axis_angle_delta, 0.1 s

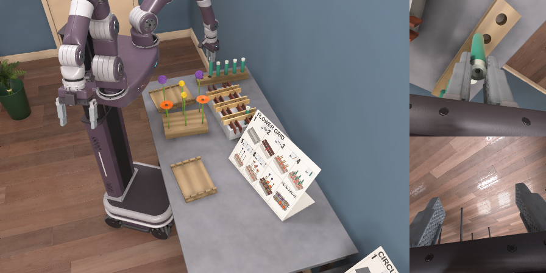R 102 -496 575, 5 -35 -94, 99 14 0, 94. L 299 516 187, 1 1 -100, -81 58 0, 21. Base. Camera 737 -1248 1442, -18 67 -72, 97 26 0

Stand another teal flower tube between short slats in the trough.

right position: 0.0 -0.1 0.0; rotation: 0.99 -0.05 0.12 0.1
left position: 2.0 -4.1 2.2; rotation: -0.12 0.07 -0.99 6.1; gripper: 1.1
base: 0.0 0.0 0.0
